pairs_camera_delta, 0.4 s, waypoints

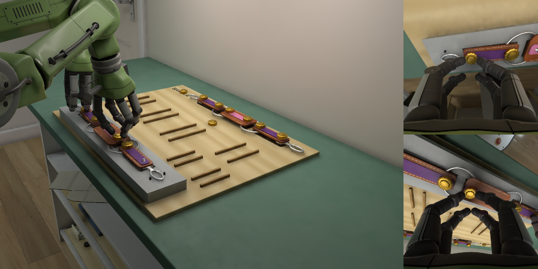R -183 -18 888, 7 80 59, -88 -23 41, 17, tips 18 -17 147, 18 16 146, -18 8 147, -18 -8 147. L -323 -81 1014, -13 91 38, 46 40 -80, 19, tips 18 18 147, 18 -17 146, -18 -17 147, -18 17 147. Base. Camera 442, 2 -90 -43

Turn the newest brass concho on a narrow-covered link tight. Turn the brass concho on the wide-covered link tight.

R: position x=+1 y=+1 z=-1 rotation rx=-0.2 ry=+5.7 rz=+2.7 grip=-17 thumb thumb_x=+0 thumb_y=+9 thumb_z=-3 index index_x=+0 index_y=-10 index_z=-3 middle middle_x=+0 middle_y=-10 middle_z=-5 ring ring_x=+0 ring_y=+10 ring_z=-5 | L: position x=+0 y=+0 z=+0 thumb thumb_x=+0 thumb_y=+0 thumb_z=+0 index index_x=+0 index_y=-1 index_z=+1 middle middle_x=+0 middle_y=+0 middle_z=+0 ring ring_x=+0 ring_y=+0 ring_z=+0
